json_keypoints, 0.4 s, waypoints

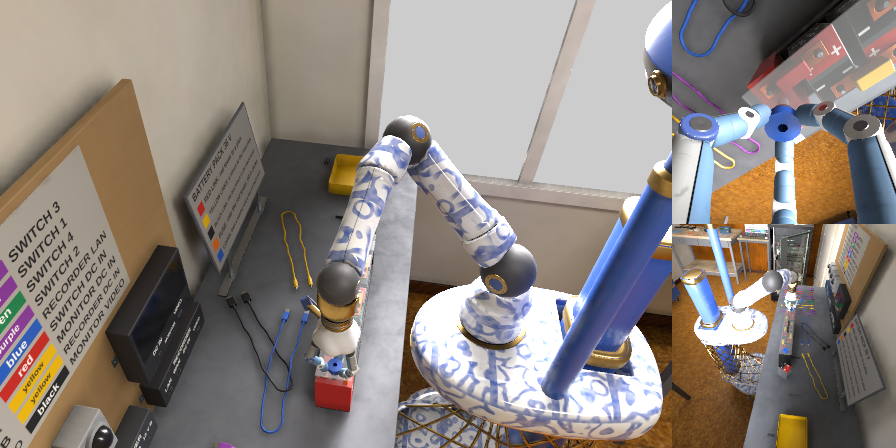R 384 192 154, 0 -1 -100, -93 -37 0, 25, tips 0 -21 146, 17 10 146, -17 10 146. Base. Camera 303 771 1075, 11 -73 -67, -99 -16 2
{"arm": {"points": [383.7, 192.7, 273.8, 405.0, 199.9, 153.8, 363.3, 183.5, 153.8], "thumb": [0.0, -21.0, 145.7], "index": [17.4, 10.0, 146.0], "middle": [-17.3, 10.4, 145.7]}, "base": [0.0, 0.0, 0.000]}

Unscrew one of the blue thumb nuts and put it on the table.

{"arm": {"points": [383.4, 191.8, 273.6, 398.4, 196.6, 153.7, 369.6, 185.5, 153.6], "thumb": [0.0, -10.0, 140.9], "index": [5.2, -1.9, 138.9], "middle": [-7.2, 0.3, 139.7]}, "base": [0.5, 0.1, 0.000]}
